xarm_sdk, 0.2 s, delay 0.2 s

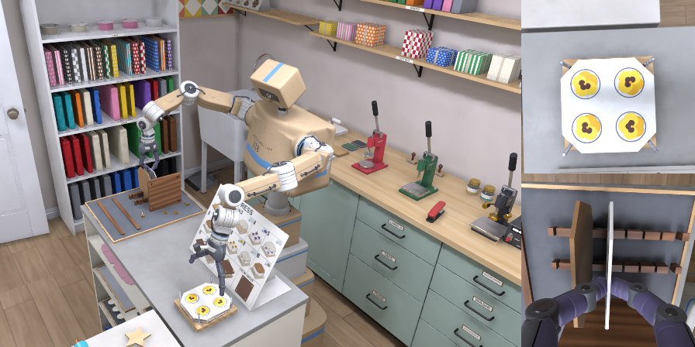R 500 -355 1016, 0 0 -100, -100 -7 0, 0, tips 0 -7 145, 0 7 145. L 602 428 996, 34 3 -94, 9 -100 0, 126, tips 0 96 131, 0 -95 133. Base. Camera 1112 1469 2031, -49 -73 -48, -84 54 5
right.set_servo_cartesian([500.3, -355.1, 1015.9, 179.9, 0.1, -85.8])
right.set_gripper_position(0)
right.move_thumb(0.0, -6.6, 144.7)
right.move_index(0.0, 7.2, 145.3)
left.set_servo_cartesian([602.1, 428.3, 995.8, -180.0, -20.0, 5.4])
left.set_gripper_position(850)
left.move_thumb(0.0, 96.0, 130.9)
left.move_index(0.0, -94.5, 133.3)
base.move(0.0, 0.0, 0.0)

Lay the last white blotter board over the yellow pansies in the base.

right.set_servo_cartesian([500.1, -355.3, 1037.5, 179.9, 0.1, -85.7])
right.move_thumb(0.0, 7.2, 137.2)
right.move_index(0.0, -13.4, 133.8)
left.set_servo_cartesian([601.8, 396.6, 1024.4, -183.4, -17.8, 13.0])
left.move_thumb(0.0, 95.6, 131.3)
left.move_index(0.0, -95.8, 132.2)
